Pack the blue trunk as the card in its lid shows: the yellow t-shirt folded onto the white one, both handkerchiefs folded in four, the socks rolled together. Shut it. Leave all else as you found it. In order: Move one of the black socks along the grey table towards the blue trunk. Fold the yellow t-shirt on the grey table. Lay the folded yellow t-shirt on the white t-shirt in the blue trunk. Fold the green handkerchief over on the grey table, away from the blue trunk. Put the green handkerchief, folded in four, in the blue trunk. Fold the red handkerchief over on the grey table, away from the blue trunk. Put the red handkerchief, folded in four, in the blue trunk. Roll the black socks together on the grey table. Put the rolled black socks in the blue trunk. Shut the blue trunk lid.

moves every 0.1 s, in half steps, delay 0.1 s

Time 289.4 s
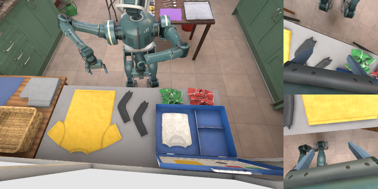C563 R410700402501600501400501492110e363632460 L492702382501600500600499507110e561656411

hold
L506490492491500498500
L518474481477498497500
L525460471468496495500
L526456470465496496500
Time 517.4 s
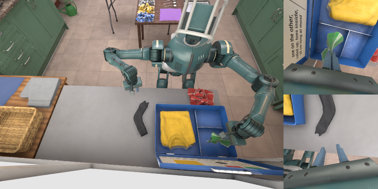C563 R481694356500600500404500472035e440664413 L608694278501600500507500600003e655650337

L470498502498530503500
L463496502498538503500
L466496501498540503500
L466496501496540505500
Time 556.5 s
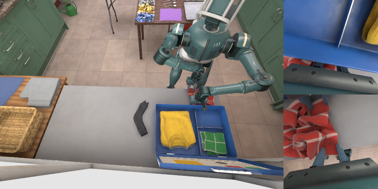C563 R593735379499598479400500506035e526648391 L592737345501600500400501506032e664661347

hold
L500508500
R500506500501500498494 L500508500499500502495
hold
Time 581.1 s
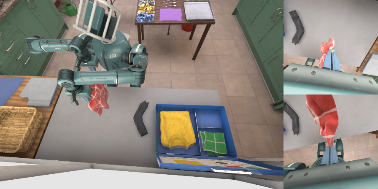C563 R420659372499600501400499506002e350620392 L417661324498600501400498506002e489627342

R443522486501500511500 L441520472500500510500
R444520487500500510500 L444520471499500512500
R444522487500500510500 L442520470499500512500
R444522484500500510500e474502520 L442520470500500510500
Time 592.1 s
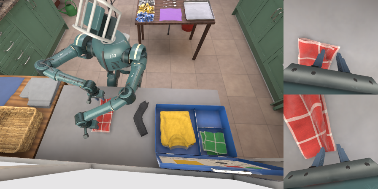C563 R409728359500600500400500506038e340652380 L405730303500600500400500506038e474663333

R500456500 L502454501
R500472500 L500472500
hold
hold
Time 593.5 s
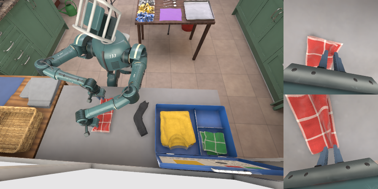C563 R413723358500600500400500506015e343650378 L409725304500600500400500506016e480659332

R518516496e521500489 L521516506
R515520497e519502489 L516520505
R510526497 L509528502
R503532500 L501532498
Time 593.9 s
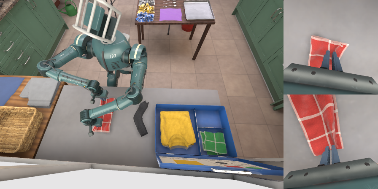C563 R417727357500600500400500506007e347651376 L414729306500600500400500506009e484661331

R499534502 L500536500
R500526500 L500528500
R500514500
hold
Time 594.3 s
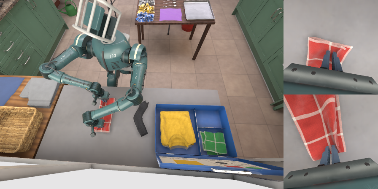C563 R417733357500600500400500506007e348655375 L414735306500600500400500507009e484664331

hold
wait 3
R500498500
hold
hold
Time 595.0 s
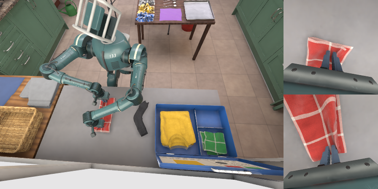C563 R417734357500600500400500506007e348655375 L414735305500600500400500507009e484664331

hold
L500502500
R500502500
R500504500 L500504500
L500504500
R502504501 L500504500
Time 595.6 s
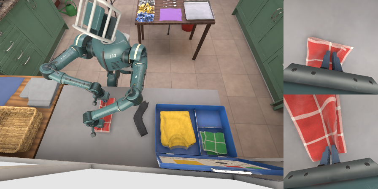C563 R417734357500600500400500506007e348655374 L414736305500600500400500507009e484664331

R502504501 L500504500
R500504500 L500504500
R500504500 L500504500
L500504500
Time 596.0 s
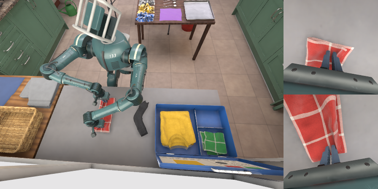C563 R418735357500600500400500506007e348656374 L414737305500600500400500507009e484665331

R500502500 L500504500500500500497
R500502500 L500504500
R500504500
R498504499 L497504500500500500507
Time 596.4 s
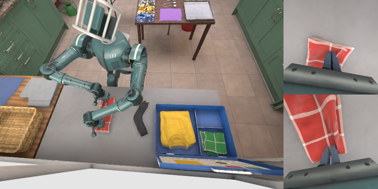C563 R418735357500600500400500506007e348656374 L414737305500600500400500507003e484665331

R497504500
R496504499500500500505 L497504500500500500510
R494504501 L497504500
R493504499499500502507 L494504501500500500505
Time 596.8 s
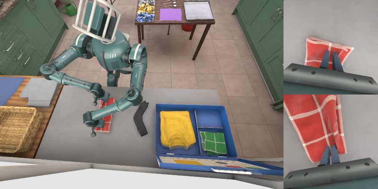C563 R417735357500600500400500506010e348656374 L414737305500600500400500507013e483665331

R493504499 L493504499
R493502499500500500505 L494504501500500500505
R492502501 L494504501
R492504501500502500505 L494504501500500500504
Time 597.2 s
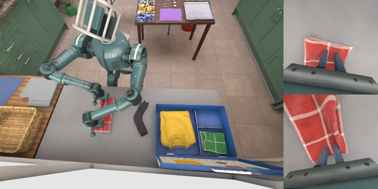C563 R416735357500600500400500506022e347656375 L413737305500600499400500506023e482665331

R493504499 L493504502
R493502499500500500505 L494502501502500501505
R493502499 L493504499
R493504499500500500505 L494504501500500500505
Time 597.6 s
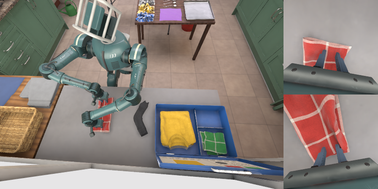C563 R415735357500600500400500507031e346656376 L411737306500600500400500506032e481665331

R493504499 L493504502
R492504501500500500505 L494504501500500500505
R492502501 L493504499
R492504501500500500505 L494504501500500500505
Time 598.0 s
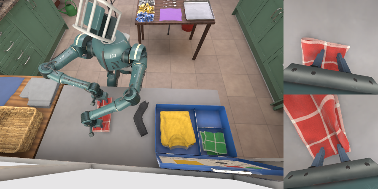C563 R414735357500600500400500506041e345656376 L410737306500600499400500506042e479665331

hold
R496502499
hold
R497504500
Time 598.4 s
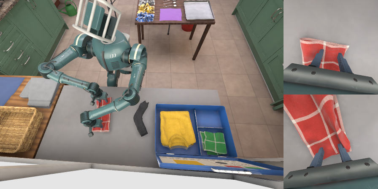C563 R413735358500600500400500506046e344656377 L409737306500600499400500506046e479665331

hold
L497502500
hold
hold
hold
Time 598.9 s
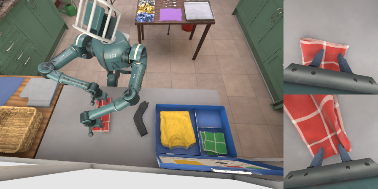C563 R413735357500600499400500506046e344656377 L409737306500600499400500506046e479665331

R500484500 L502482501
R500464500 L502462501502500501500
R500450500500500500500 L500448500
R500450500 L500450500
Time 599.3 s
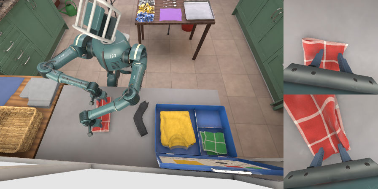C563 R413731358500600500400500506046e343653378 L409732306500600500400500506047e480662331

R500450497 L500448500
R498454499 L500452500
R500470500 L500470500
L500490500
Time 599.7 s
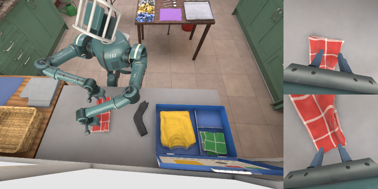C563 R412721357500600500400500506046e343649379 L409722306500600500400500506047e480658332

hold
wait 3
L500502500
R501502498
hold
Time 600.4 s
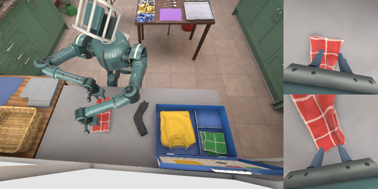C563 R413720357500600500400500506046e343649379 L409722306500600500400500506047e480658332

hold
hold
R471490515 L504498511500514500500
R442478529502498501500 L507496521500528500503
R426472536e435482558 L506492525500536500500
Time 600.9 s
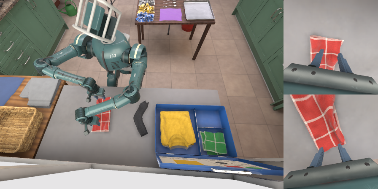C563 R411720358500600500400500506046e341649380 L410722306500600500400500509047e481658332

R429474536500498500497e435484564 L507492523500536500500
R429476536500496500500e441490566 L509494525500534500500
R429474536 L509494525500534500500
R429474536502498501500 L507494523501534498500
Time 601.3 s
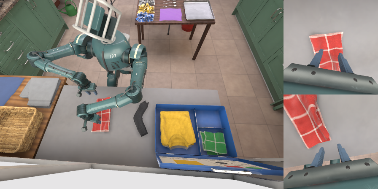C563 R394714367500600500400500504043e324646397 L411720312499600500407499537050e485657331

R430474534502498501500 L507494523501534498504
R430476534502496501500 L506494525500534500500
R429476536500496500497 L508494526500534500505
R429474536 L506494525500534500500
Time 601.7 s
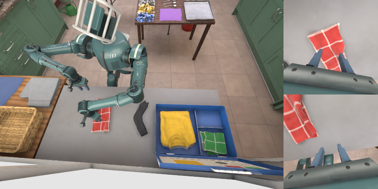C563 R379708374500600500400500502043e314648415 L413718317500600500419500559055e488656331

R429474536502498501500 L506494525500534500500
R430474534502498501500 L507494523500534500500
R430476534502498501500 L507496523500534500500
R435480528 L505504519500532500500
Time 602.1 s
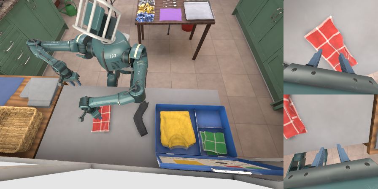C563 R367704380500600500400500500040e309651428 L414717322500600500434500575055e489656331

R442484523502498501500 L503516515500532500500
R445486518 L502524514500532500500
R446486517500498500500 L501524516500532500500
R445486518 L501524516500532500500
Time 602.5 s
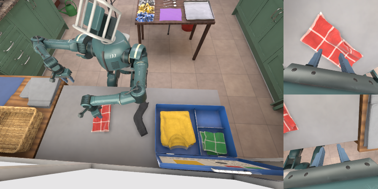C563 R354700386500600501400500499040e306656443 L415720325500600500454500589055e490657331

R445486518 L502524514500532500500
R444486517500498503500 L502524514500534500500
R445486518 L502522514500534500500e496506499
R445486518500498500500 L500522513500532500500e493504499
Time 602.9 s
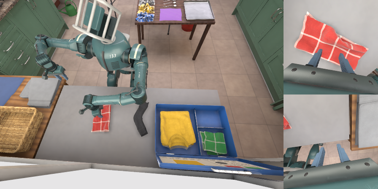C563 R341696390500600500400500497040e307662454 L415725329500600500479500598055e491660331

R449488516500498500500 L500520513500530500500
R467492510 L500514510500518500500
L500506503500506500500
hold
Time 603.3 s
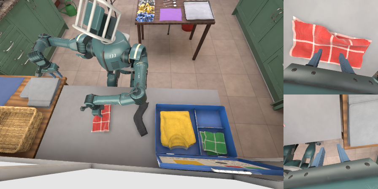C563 R333694392500600500400500496040e307664459 L415729331500600500496500600055e490661331

hold
L500508500500500500503
L500518500500498500504
L498524499
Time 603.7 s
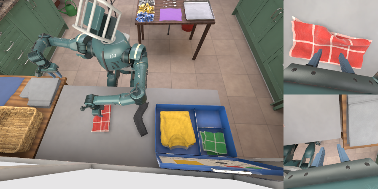C563 R333694392500600500400500496040e307664459 L415729331500600500496500600058e490661331

L497522498
L498522499500498500500
L498520499
L500514500
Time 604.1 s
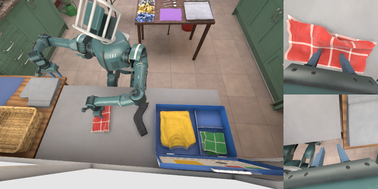C563 R333694392500600500400500496040e307664459 L415734331500600500495500600059e489664330

hold
L500500500
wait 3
L500502500
L500504500
